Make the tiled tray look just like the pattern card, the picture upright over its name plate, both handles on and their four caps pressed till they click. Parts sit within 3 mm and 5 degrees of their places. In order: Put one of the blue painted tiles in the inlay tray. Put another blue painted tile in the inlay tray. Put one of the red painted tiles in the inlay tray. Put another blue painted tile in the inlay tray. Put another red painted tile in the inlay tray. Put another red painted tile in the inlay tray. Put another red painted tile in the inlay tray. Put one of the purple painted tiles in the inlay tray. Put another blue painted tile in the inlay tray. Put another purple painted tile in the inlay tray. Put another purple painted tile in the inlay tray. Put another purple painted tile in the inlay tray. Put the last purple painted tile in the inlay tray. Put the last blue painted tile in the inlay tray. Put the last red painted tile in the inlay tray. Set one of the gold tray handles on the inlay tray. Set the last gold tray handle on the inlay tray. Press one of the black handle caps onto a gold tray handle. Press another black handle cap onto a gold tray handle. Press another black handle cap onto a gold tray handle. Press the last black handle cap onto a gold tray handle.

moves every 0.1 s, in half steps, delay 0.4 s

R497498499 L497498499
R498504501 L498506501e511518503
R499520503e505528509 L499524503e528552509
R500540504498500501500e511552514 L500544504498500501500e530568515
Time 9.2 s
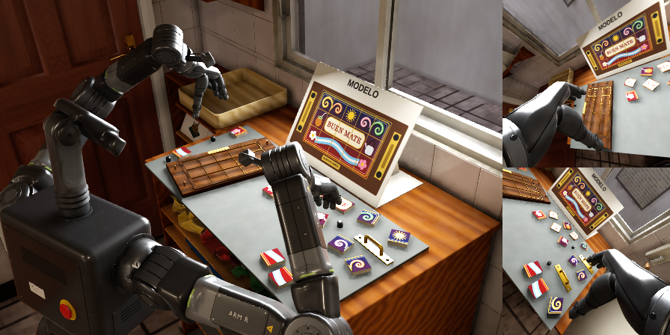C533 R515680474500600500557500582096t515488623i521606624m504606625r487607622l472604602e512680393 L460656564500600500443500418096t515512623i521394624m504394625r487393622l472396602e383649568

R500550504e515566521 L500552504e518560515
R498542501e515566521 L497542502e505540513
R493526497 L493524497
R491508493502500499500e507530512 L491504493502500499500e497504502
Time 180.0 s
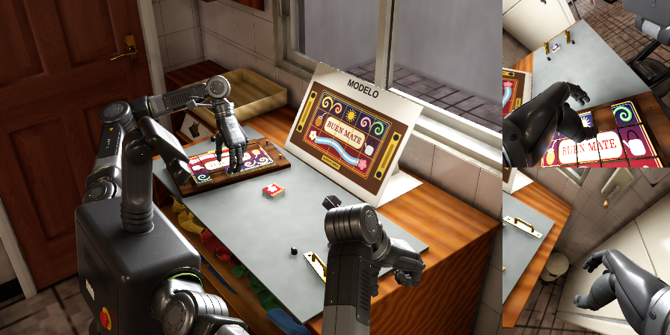C533 R552695436500600500593500538058t515510625i524583625m507583626r490540566l478539560e512684360 L464715585479598502443487581053t515487624i523418625m506418625r490460566l479461560e390680594

L592498396504436491500e576440476
L591498395504436491500e593426461
L591498395505436492500e610416442
L590498397508438493500e622420423
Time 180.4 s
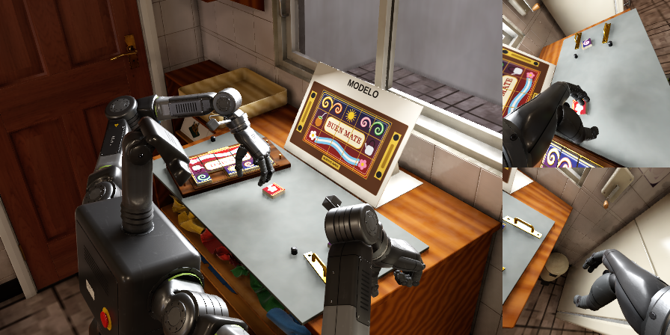C533 R552695436500600500593500538058t515510625i524583625m507583626r490540566l478539560e512685360 L486715563485599494411489545055t515488624i523418625m506418625r490460567l479461560e397675593

L592498396508436493500e632426401
L590500397509436495500e634438381
L591498399509438495500e631454364
L587502404507442496500e620476358
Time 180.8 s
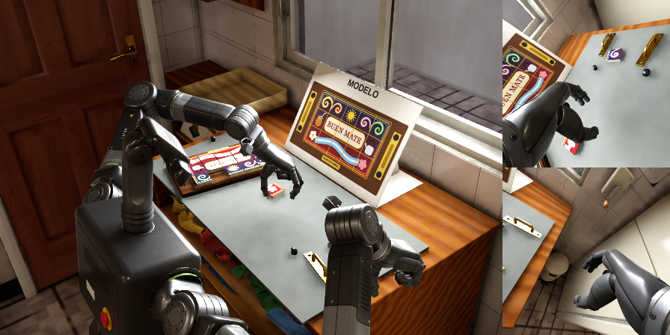C533 R552695436500600500593500538058t515510625i524583625m507583626r490540566l478539560e512685360 L505715542493599492400493501055t515488624i523418625m506418625r490460567l479461560e415661586

L576514413507448496500e607502367
L560524429506456499500e590534397
L540532453503470498500e567552441
L521534476502484499500e546552475
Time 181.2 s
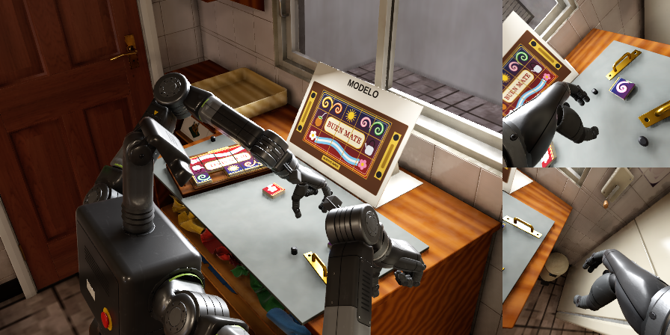C533 R552695436500600500593500538058t515510625i524583625m507583626r490540566l478539560e512685360 L521715524497600495407496463055t515488624i523418625m506418625r490460567l479461560e442648563

L507520491502494499500e521530492
hold
hold
hold
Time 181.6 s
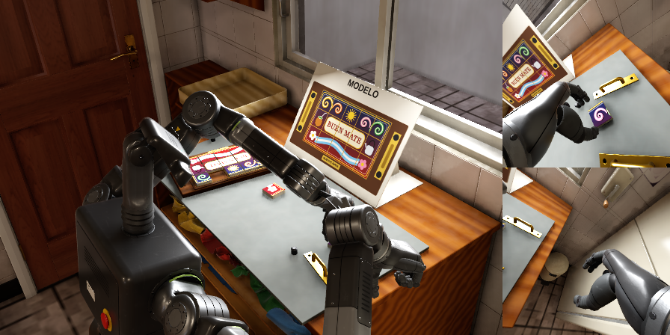C533 R552695436500600500593500538058t515510625i524583625m507583626r490540566l478539560e512684360 L537720506499600499426499432055t515488624i523418625m506418625r490460567l479461560e460653542

hold
L498508501500498500500
L499516503e509520504
L499520503499496498500e513528506
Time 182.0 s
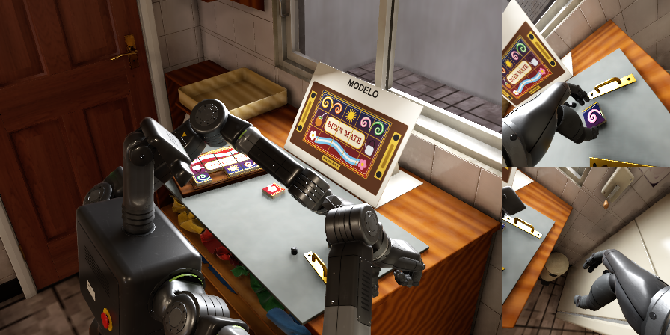C533 R552695436500600500593500538058t515510625i524583625m507583626r490540566l478539560e512684360 L538723505500600500428500430055t515488624i523418625m506418625r490460567l479461560e463657541

L499516503e508524509
L497510502e505514504
Le504508500
hold
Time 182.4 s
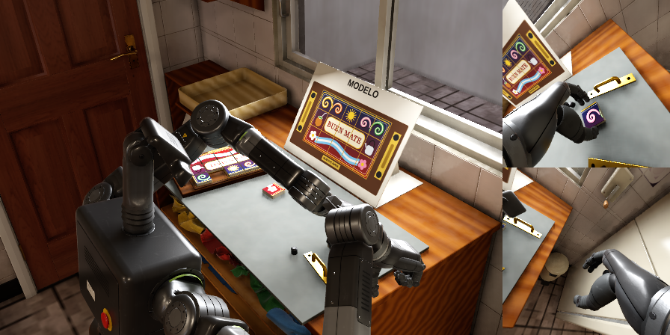C533 R552695436500600500593500538058t515510625i524583625m507583626r490540566l478539560e512684360 L539724505500600500429500430055t515488624i523418625m506418625r490460567l479461560e464659541

hold
hold
hold
hold
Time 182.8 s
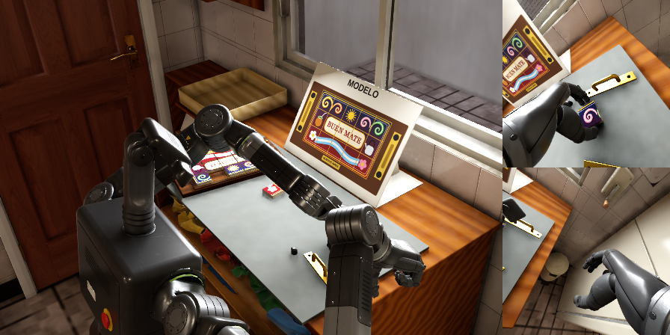C533 R552695436500600500593500538058t515510625i524583625m507583626r490540566l478539560e512685360 L539727505500600500430500429055t515488624i523418625m506418625r490460567l479461560e465662543

hold
L497496502
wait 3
L497498499t500494500i500505500m500505500
L497498499501500502500e505514501
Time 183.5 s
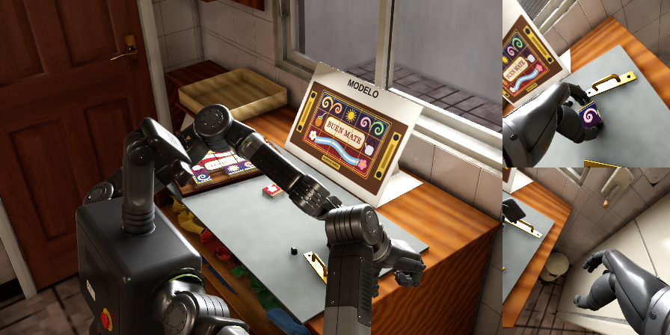C533 R552695436500600500593500538058t515510625i524583625m507583626r490540566l478539560e512685360 L539727505500600500430500429055t515488624i523418625m506418625r490460567l479461560e465662543

Li500505500m500505500
L497500499t499500500i501500500m500501500
Lt500496500i500502500m500502500r500500499l500500499
L497494499t501490499i500504500m500504499r500500497l501500497
L495478503t501487498i499506499m500506498e499502505
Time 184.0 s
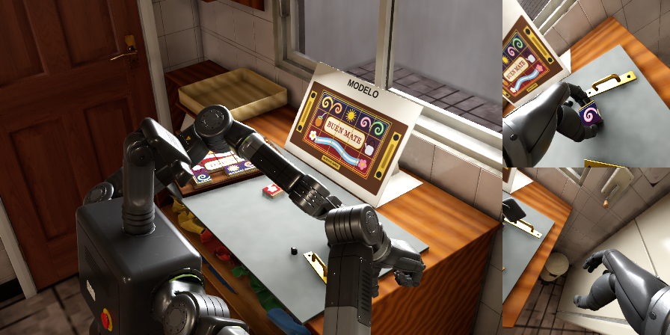C533 R552695436500600500593500538058t515510625i524583625m507583626r490540566l478539560e512685360 L539727505500600500430500429048t515484624i523422625m506422625r490460567l479461560e465663543

L491458508499504498500r500500497l501499497e496510521
L475442524497516499500t501487498i499507499m500508498r500500497l501500497e475502552
L456438543496530500500r500500497e453490577
L437446566496542500500m500507499r500500497l500500498
L421462578494552501500r500500497l500500498
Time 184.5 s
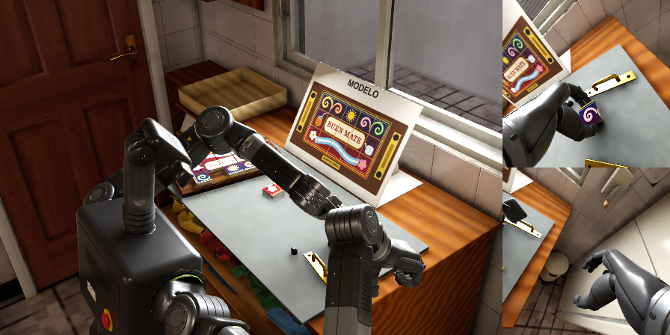C533 R552695436500600500593500538058t515510625i524583625m507583626r490540566l478539560e512685360 L539725505499600500430500429044t515482624i524423625m506423625r490460564l479461558e465664544

L411484588492562502500
L406492593492566502500t500487498r500499497l500499498
L406498593493566504500e369548601
L405498594492568507500e367550582
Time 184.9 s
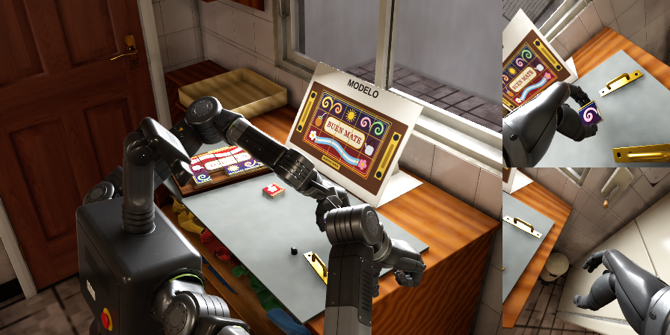C533 R552695436500600500593500538058t515510625i524583625m507583626r490540566l478539560e512684360 L531714513500600498418499443044t515482624i523424625m506424625r490460561l479461555e456662559

L405498594492568507500r499499499l500499499
L404498597492568507500
L406498593494566506500
L406498593495568508500t501487498r500498499
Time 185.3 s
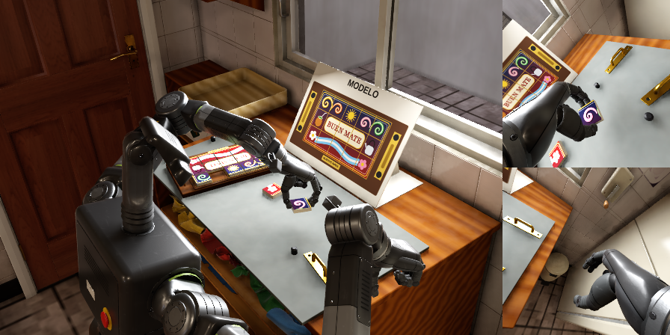C533 R552695436500600500593500538058t515510625i524583625m507583626r490540566l478539560e512684360 L515712529497600495402496479044t515482624i523424625m506424625r491460558l479460552e431670584

L406498593496568509500e436530510
L406498596497568511500e454516504
L409498589499566510500e466510502
L410500587499566510500e475508501
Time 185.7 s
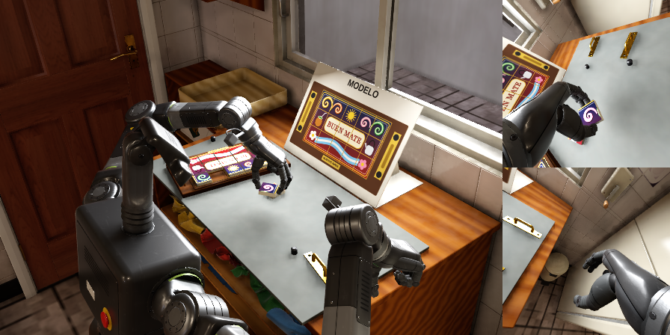C533 R552695436500600500593500538058t515510625i524583625m507583626r490540566l478539560e512685360 L493712551489599494405492532044t515482624i523424625m506424625r490459557l478459551e407682594

L419506579499560510500e484504500
L430512570500552507500e491504501
L450518549501538506500e493506500
L468522528500522504500
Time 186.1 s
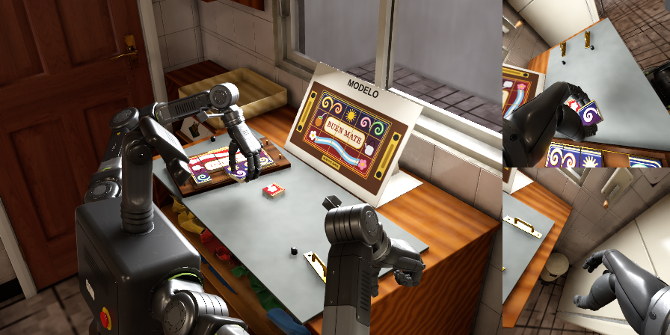C533 R552695436500600500593500538058t515510625i524583625m507583626r490540566l478539560e512685360 L474712570482598499431488571044t515482624i523424625m506424625r490457556l478459551e395686595

L486514511
L495506503
L500498500501500502500
hold
